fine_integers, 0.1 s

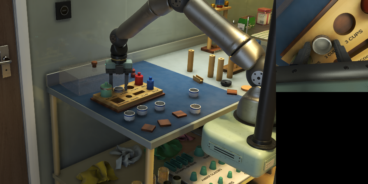R 652 106 43, 0 0 -100, -61 -80 0, 51. Camera -627 1219 738, 66 -64 -39, -68 -73 3
65250,10567,4285,29756,-10029,34,5131

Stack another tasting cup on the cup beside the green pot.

65249,10568,6386,29741,-10025,36,5131
